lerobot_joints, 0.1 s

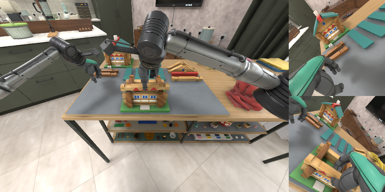R joints 102 27 -72 110 57 -100 76, 521 -2 140, 0 1 -100, 100 -1 0, 19, tips 15 29 124, 23 63 126, 6 64 125, -10 43 56, -22 42 51. L joints 86 49 -59 85 59 -73 31, 676 274 74, -1 -1 -100, -100 0 1, 32, tips 14 -23 124, 24 -71 126, 6 -70 125, -10 -40 66, -21 -39 60. Torso joints 154. Base. Head 0 29. Camera 198 0 377, 73 0 -68, 0 -100 0
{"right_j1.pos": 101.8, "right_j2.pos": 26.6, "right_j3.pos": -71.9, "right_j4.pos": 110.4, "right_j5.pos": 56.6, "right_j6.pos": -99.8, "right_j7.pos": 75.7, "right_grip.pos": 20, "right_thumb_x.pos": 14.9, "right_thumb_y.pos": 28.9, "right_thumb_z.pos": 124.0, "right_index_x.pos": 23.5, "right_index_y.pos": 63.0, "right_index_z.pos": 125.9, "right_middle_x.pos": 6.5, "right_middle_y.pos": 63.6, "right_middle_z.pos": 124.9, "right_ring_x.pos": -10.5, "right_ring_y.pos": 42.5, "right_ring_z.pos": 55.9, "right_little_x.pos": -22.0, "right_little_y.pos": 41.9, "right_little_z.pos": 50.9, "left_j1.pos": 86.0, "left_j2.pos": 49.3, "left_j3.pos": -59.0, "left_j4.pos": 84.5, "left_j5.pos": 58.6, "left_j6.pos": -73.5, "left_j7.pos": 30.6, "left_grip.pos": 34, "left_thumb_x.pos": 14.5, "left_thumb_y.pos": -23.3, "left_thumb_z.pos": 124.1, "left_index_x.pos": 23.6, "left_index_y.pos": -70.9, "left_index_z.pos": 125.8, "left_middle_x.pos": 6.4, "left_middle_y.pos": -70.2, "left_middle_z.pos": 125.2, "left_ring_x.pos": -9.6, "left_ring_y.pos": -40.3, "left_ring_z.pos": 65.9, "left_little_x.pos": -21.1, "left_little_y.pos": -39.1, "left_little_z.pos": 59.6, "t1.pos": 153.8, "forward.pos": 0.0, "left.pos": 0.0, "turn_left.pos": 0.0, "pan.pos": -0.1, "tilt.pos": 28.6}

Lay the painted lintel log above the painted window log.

{"right_j1.pos": 101.3, "right_j2.pos": 26.8, "right_j3.pos": -72.0, "right_j4.pos": 110.6, "right_j5.pos": 56.2, "right_j6.pos": -99.5, "right_j7.pos": 76.4, "right_grip.pos": 4, "right_thumb_x.pos": 16.7, "right_thumb_y.pos": 42.1, "right_thumb_z.pos": 120.1, "right_index_x.pos": 22.8, "right_index_y.pos": 54.0, "right_index_z.pos": 122.7, "right_middle_x.pos": 6.1, "right_middle_y.pos": 57.7, "right_middle_z.pos": 122.8, "right_ring_x.pos": -10.7, "right_ring_y.pos": 42.7, "right_ring_z.pos": 55.8, "right_little_x.pos": -21.6, "right_little_y.pos": 41.9, "right_little_z.pos": 50.7, "left_j1.pos": 86.0, "left_j2.pos": 49.3, "left_j3.pos": -59.0, "left_j4.pos": 84.5, "left_j5.pos": 58.6, "left_j6.pos": -73.5, "left_j7.pos": 30.6, "left_grip.pos": 34, "left_thumb_x.pos": 14.6, "left_thumb_y.pos": -23.4, "left_thumb_z.pos": 124.1, "left_index_x.pos": 23.5, "left_index_y.pos": -71.0, "left_index_z.pos": 125.8, "left_middle_x.pos": 6.3, "left_middle_y.pos": -70.2, "left_middle_z.pos": 125.1, "left_ring_x.pos": -9.7, "left_ring_y.pos": -40.4, "left_ring_z.pos": 65.9, "left_little_x.pos": -20.9, "left_little_y.pos": -39.0, "left_little_z.pos": 59.6, "t1.pos": 153.9, "forward.pos": -0.1, "left.pos": 0.0, "turn_left.pos": 0.0, "pan.pos": -0.2, "tilt.pos": 28.7}
